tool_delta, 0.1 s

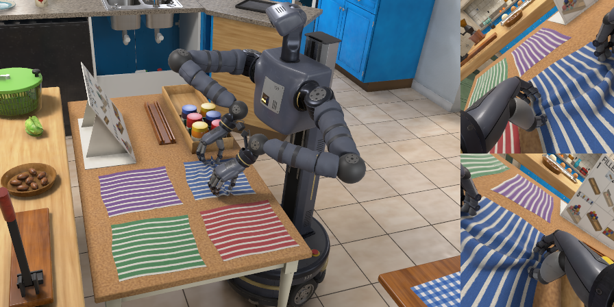R -20 1013 1604, 1 99 -12, -97 -2 -25, 35, tips 15 22 124, 21 71 125, 4 74 125, -12 72 122, -27 74 109. L 28 1014 1425, -4 99 11, 97 1 25, 39, tips 15 -20 124, 21 -74 125, 4 -73 125, -13 -74 122, -28 -76 109. Base. Camera 1035, 3 52 85, 100 -5 0

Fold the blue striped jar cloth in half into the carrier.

R500499499498499499499t500502500i500501500m499500500r500499500l500499500 L500503500502499498498t500499500i500501500m500501500r500501500l500501500 B500500500
